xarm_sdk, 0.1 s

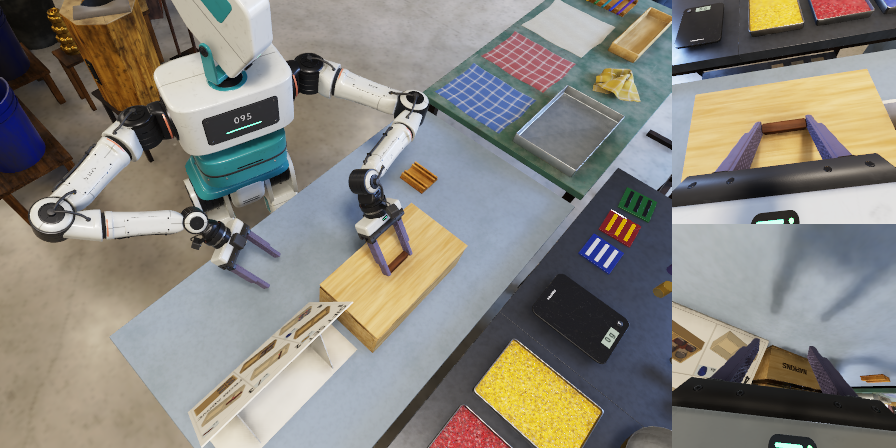R 425 -76 79, 47 53 -71, -74 67 0, 90. L 594 232 145, 55 16 -82, 29 -96 0, 80. Base. Camera 998 -220 1211, -46 28 -84, 48 88 4
right.set_servo_cartesian([424.7, -76.3, 79.3, 179.8, 44.9, -132.1])
right.set_gripper_position(595)
left.set_servo_cartesian([594.2, 232.0, 145.4, 179.8, -34.9, 16.8])
left.set_gripper_position(530)
base.move(0.0, 0.0, 0.0)

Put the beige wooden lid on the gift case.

right.set_servo_cartesian([424.4, -76.4, 79.5, 179.9, 45.0, -132.1])
left.set_servo_cartesian([592.1, 232.5, 143.7, 180.2, -35.3, 17.0])
left.set_gripper_position(470)
